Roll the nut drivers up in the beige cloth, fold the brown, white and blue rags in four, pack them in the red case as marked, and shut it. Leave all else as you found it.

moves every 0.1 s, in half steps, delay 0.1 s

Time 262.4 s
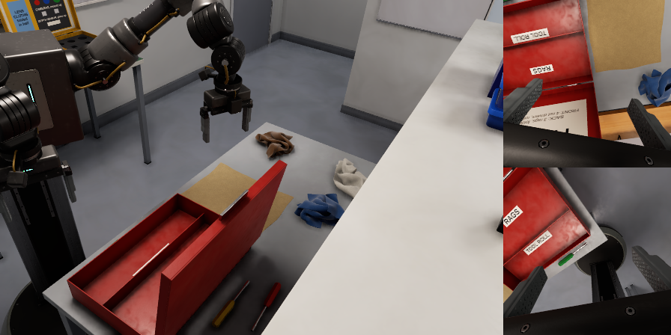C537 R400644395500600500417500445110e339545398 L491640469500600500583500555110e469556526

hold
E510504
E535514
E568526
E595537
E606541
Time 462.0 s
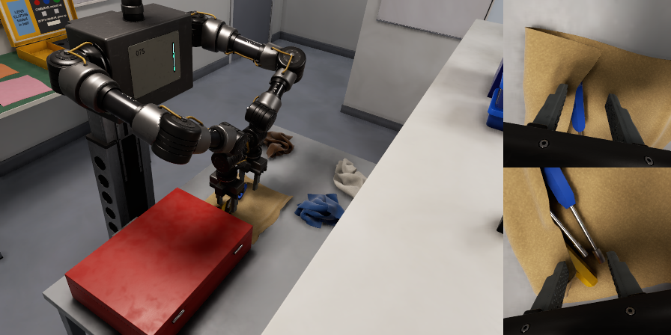C537 R493730495503600505583500444050e461631447 L511730525497600496583500444050e541630572

R507500496 L505500497e499494496
Re505492504 Le499496498
hold
hold
L500500500
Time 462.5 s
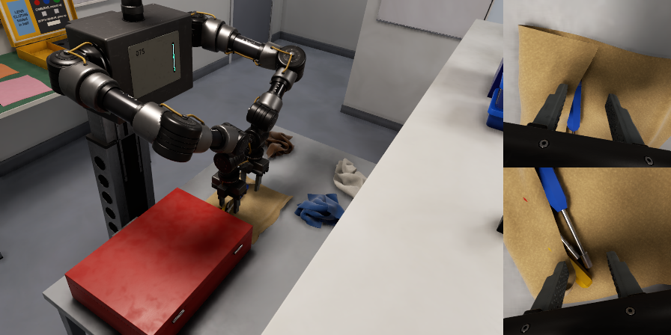C537 R494730494503600505583500444050e462630448 L512730524497600496583500444050e541629571

hold
hold
R500490500500500500503 L500490500500500500503
R497480499498500501505 L497480499500500500505
R497474499 L497474499
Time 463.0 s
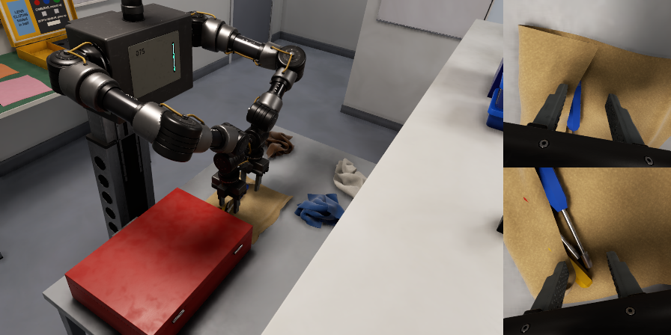C537 R494730494503600505583500444053e462630448 L512730524497600496583500444050e541629571

R495478503499500498514 L494478499498500501515
R492484505502500499500 L490484499
R489488509503500498514 L485488503497500502514
R484492515505500497500 L479492504495500503500
R477494520505500497514 L473492506493500504514
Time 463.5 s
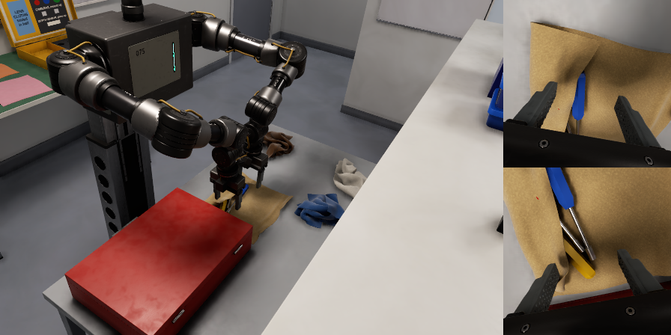C537 R493725495504600505583500444082e461627446 L510725524497600495583500444082e541626572

R475494521505500497500 L471494507495500503500
R475494521505500497514 L472496509495500503514
R480498518505500497500 L477498505495500503500
R484500513505500497500 L483500504495500503500
R491506508 L489506502
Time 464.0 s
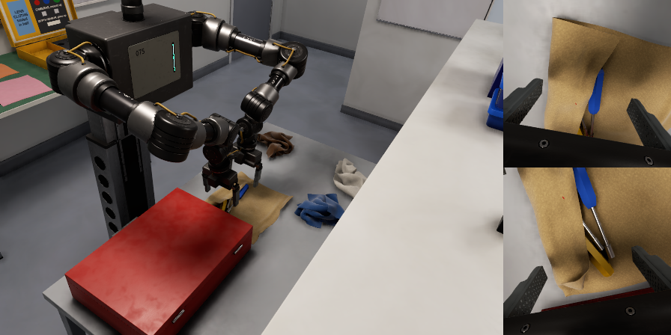C537 R487723500507599509583499444110e459628444 L504723526494599490583499444109e542627575

R495514503 L496514501
R498524501 L498524501
R500532500 L500532500
R500538500 L498536501
R498536501 L498536501
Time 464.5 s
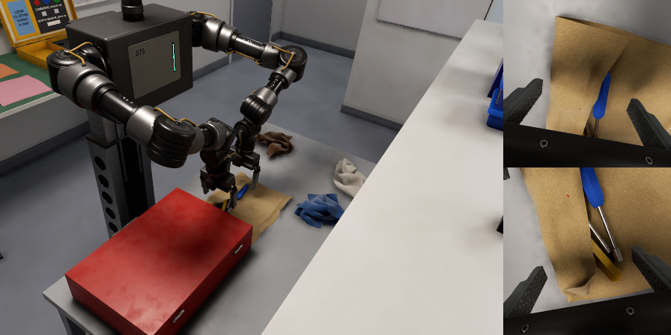C537 R486728501508599511583499444110e458632443 L502728526493599489583500444109e542631576

R498528501 L498530501
R498520501502500499495 L498520501500500500494
R498510501 L498510501
R496504501500500500489 L497504502500500500489
R495500503 L497500502
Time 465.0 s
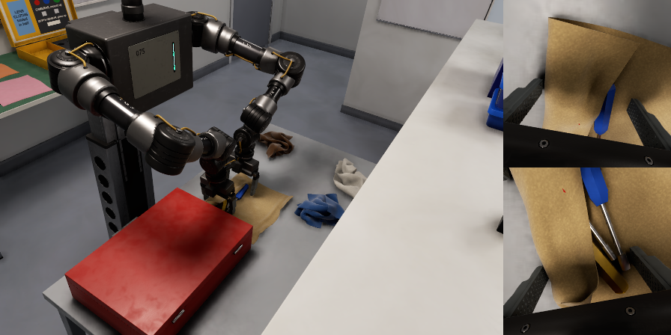C537 R485735501508599511583500444105e457637444 L502734526493599489583500444109e541636576

R495500503500500500494 L495500503500500500495
R493500504e504494502 L495500503
R493500504500500500495e504494502 L495500503500500500495
R493498504 L495498503
R492498505500500500494 L493498504500500500495
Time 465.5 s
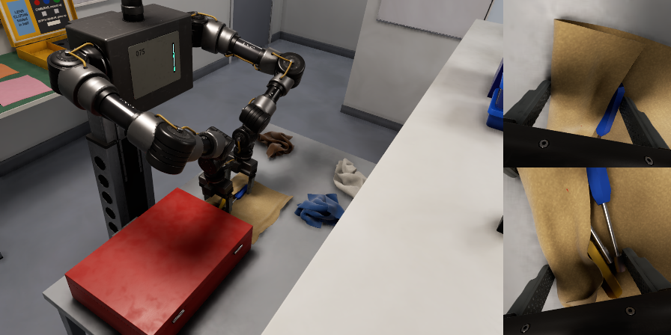C537 R484735502508599511583500444088e458637444 L501735527493599489583500444088e541637576

R492500505 L493500504e502496499
R492500505500500500495 L493500504500500500495e502496499
R493500504 L493500504e500500500
R493500504500500500494 L493500504500500500495e501500502
R493500504 L495500503
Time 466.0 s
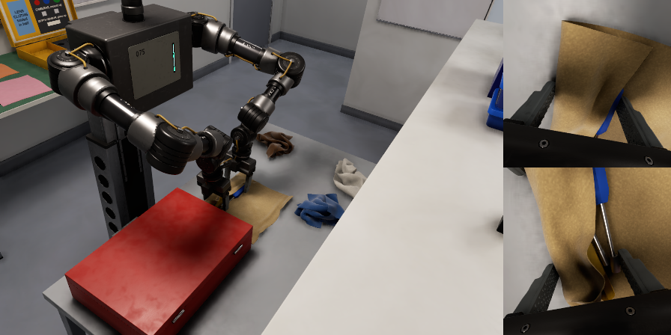C537 R482734503508599511583500444077e458637445 L500734528493599489583500444078e541636576

R495500503 L497500502
L497500502
hold
hold
R498500501500500500495 L500500500500500500494
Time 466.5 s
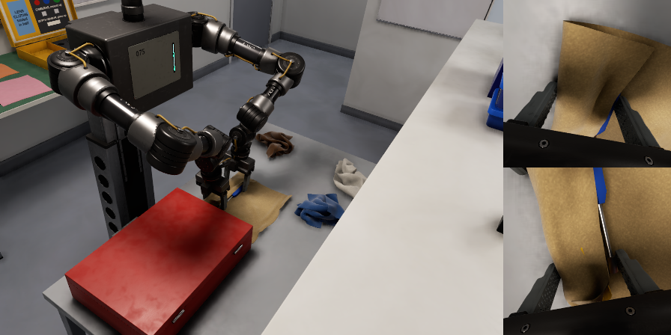C537 R481735504508599511583500444071e458637445 L499735528493599489583500444074e541637576

hold
L498500501
hold
hold
hold
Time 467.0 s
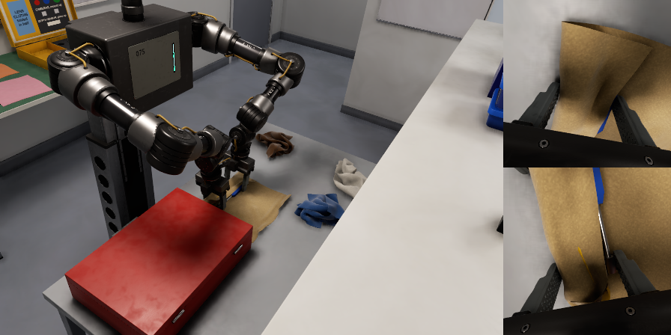C537 R481735504508599511583500444067e458637445 L498735528493599488583500444068e541637576

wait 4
R501498502500500500503 L500498500501500502504
R501498502500500500507 L500496500501500502508
R501496502 L501496502
R500494500 L499494503498500501500
R500488500 L498488501
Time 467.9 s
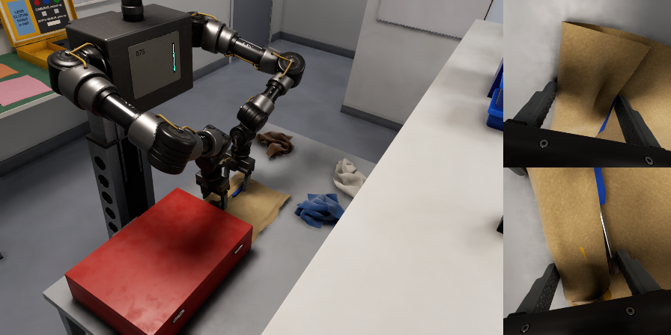C537 R482734504508599511583500444074e458637445 L499734529492599489583500444076e541636576

R500480500 L500480500
R499472498 L501472502
R499468498500500500503 L501468502
R499466498 L501466502500500500503
R501468497500500500489 L504470502502500499491
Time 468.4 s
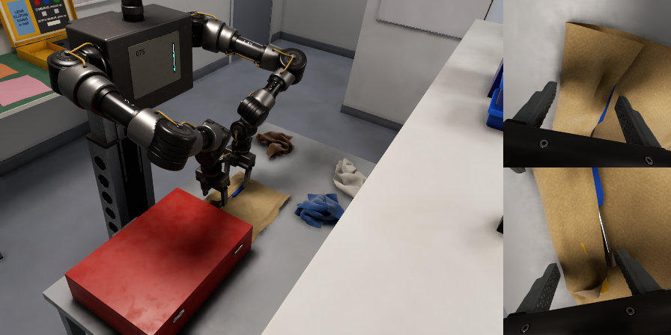C537 R481730504508599511583500444074e459633444 L499730529492599488583500444076e542632577

R506474491498500501500 L513472498
R516478485498500504479 L523476495503500498476
R529480474496500505500 L540480488505500497500
R542478465493500504490 L553480482507502496481e502464492
R550482460495500503500 L562482478505500497500
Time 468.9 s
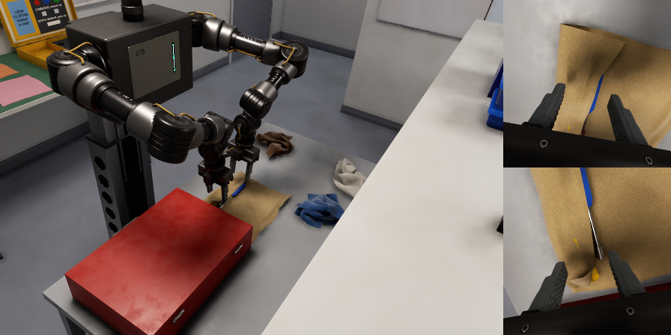C537 R484723501507599510583500444054e459627443 L502722529493599490583500444056e543626577

R557484456495500503489e506474506 L567484475505500497489
R557490456495500503500e510474512 L568488472505500497500
R558492457495500503500 L566492469505500497500
R559500459495500503500 L563500468505500497500
R561504458494500502500 L564506466505500497500
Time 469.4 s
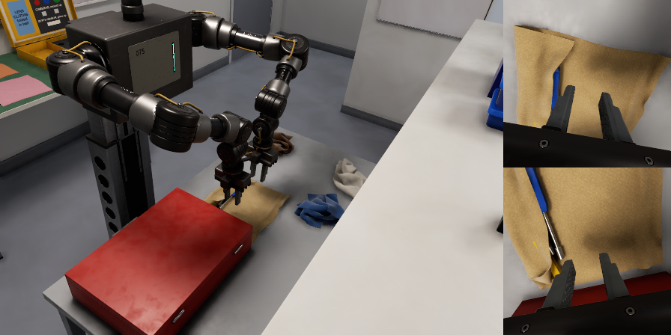C537 R497719491503600505583500444032e461621445 L518719522496600494583501444032e543620575

R561512458494500502500 L562512464504500495500
R559514459 L560514463504500495500
R552514466497500502500 L551514469
R539512472497500502500 L538512478503500498500
R522506486496500501500 L521506489
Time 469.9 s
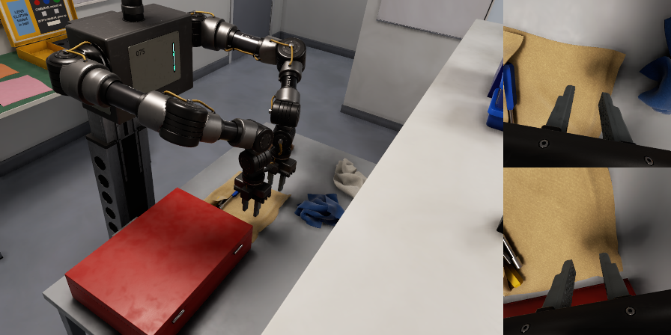C537 R513721479500600502583501444032e466623453 L535721513498600499583501444032e539621566

L508502497501500497500
L500500500
hold
R500500500
R502508499 L502508499
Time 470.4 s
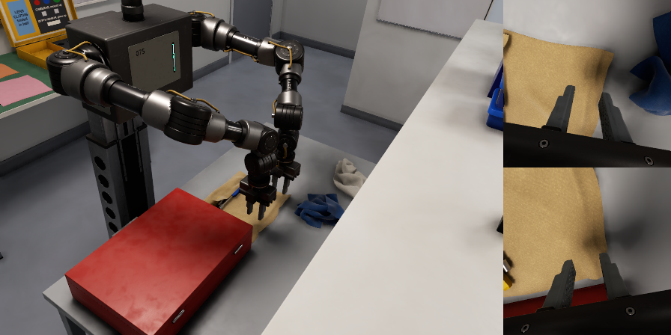C537 R516722478500600500583500444032e467623456 L538722511500600500583500444032e538622564

R503524498 L503522498
R505538497 L502536496
R508548495 L504548495
R508548495 L505548497e489530483
R507542496 L505540497
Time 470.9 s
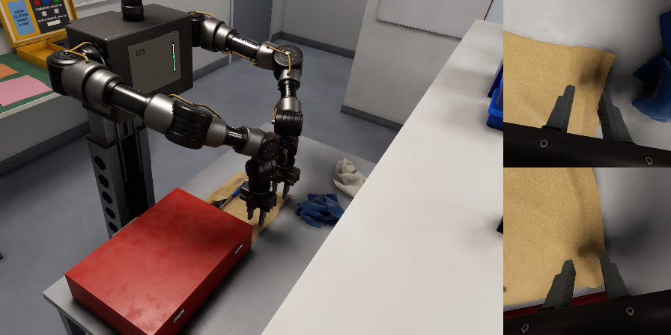C537 R517729477500600500583500444032e468628458 L538729511499600500583500444032e537627563

R505528497 L503526498
L502512499
hold
R500500500500500500497
R500500500500500500509 L500500500502498499500
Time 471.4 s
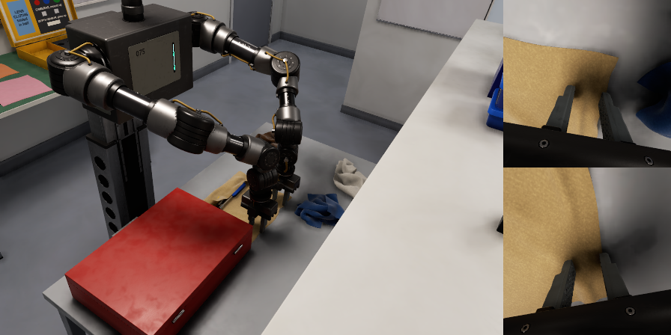C537 R518735476500600500583500444032e468633461 L539735510500600500583500444032e535631561

R500500500500500500490
hold
hold
R498498501500500500510
hold
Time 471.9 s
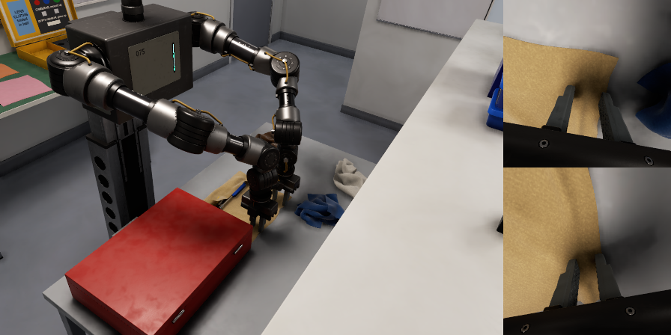C537 R518735476500600500583500444022e468633461 L539735510500600501583500444032e535631560

R500500500
hold
hold
hold
R498502501 L500502500
R498504501 L500504500
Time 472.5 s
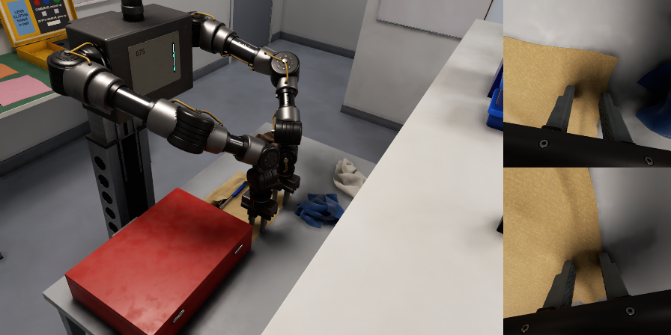C537 R518735476500600500583500444032e468633461 L539735510500600500583500444032e535631560

R500506500 L498506501
R500506500500500500493 L498506501500500500492
R498506501 L498506501
R497508502500500500490 L497508502500500500490
R495506503 L495506503500500500496
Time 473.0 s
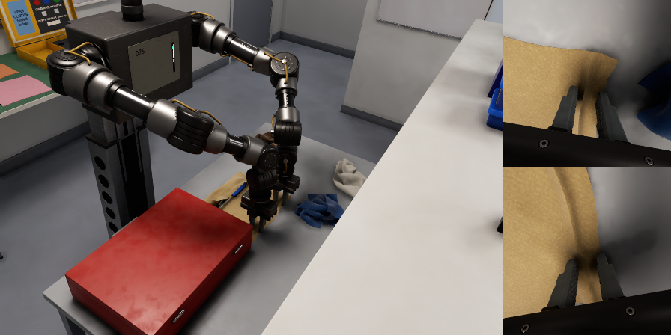C537 R518736476500600500583499444022e468634461 L539736510500600500583500445022e535631560

R495506503501500502492 L493506504501500502492
R494506502
R494508502501500502496 L496506505500502500495
R494506502 L493506504
R495506503500500500496 L495506503501500502497
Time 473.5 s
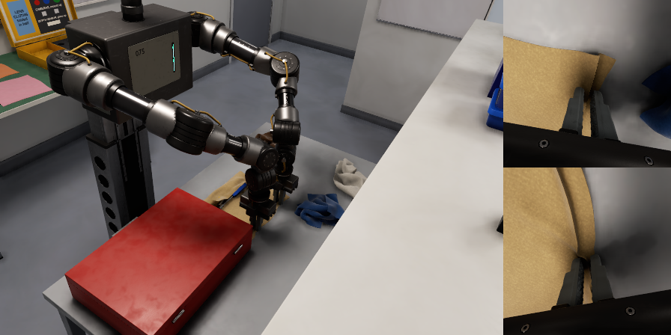C537 R517736477500600500583500444011e468634460 L538736511501600500583499444010e535631561

R495506503 L496506505
R495506503500500500495 L496506505
R495506503501500502500 L496506505
R495506503 L496506505
hold
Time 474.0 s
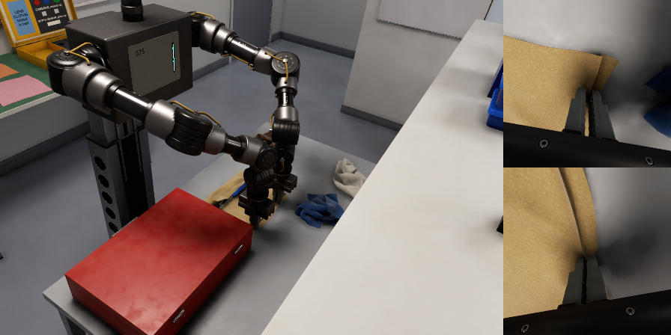C537 R516736477500600500583500444002e467634459 L537736511500600500583500444006e536631561

hold
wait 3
R494500502 L496500505
R492490503 L494492506
R491478504 L493478507500500500495
R490466507 L490464507
